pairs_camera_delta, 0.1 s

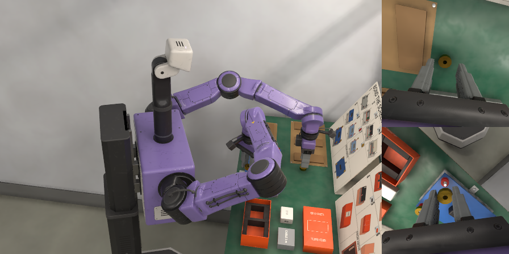R 212 142 1830, 0 81 59, -66 -45 60, 27. L 451 133 1980, 0 81 59, -16 58 -80, 42. Base. Camera 1325, 0 -81 -59

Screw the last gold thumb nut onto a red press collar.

R: position x=+0 y=+0 z=+0 rotation rx=+0.0 ry=+0.1 rz=+0.1 grip=-27 | L: position x=-1 y=+13 z=+10 | base forward=+0 left=+0 turn_left=+0.0
